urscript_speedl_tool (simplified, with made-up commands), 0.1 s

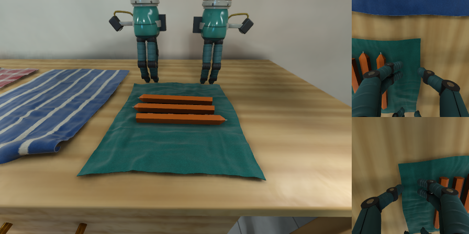R 85 149 380, -1 100 -1, -6 -1 -100, 27, tips 0 -22 145, 12 22 146, -12 22 146. L -63 145 383, 1 100 0, 6 0 100, 29, tips 0 23 145, 12 -23 147, -12 -23 146. Base. Head 0 38. Camera 973, 0 61 79, 100 0 0

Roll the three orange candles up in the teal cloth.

right: speedl(in_tool([0.001, -0.012, 0.072, 0.00, 0.00, 0.00]), a=5)
right: rq_move(202)
right: set_thumb([0.000, -0.048, 0.018])
right: set_index([0.000, 0.030, 0.017])
right: set_middle([0.000, 0.040, 0.018])
left: speedl(in_tool([-0.001, -0.004, 0.069, 0.00, 0.00, 0.00]), a=5)
left: rq_move(196)
left: set_thumb([0.000, 0.000, 0.000])
left: set_index([0.000, 0.000, 0.000])
left: set_middle([0.000, 0.000, 0.000])
set_base([0.000, 0.000, 0.00])
set_head([0.00, 0.00])
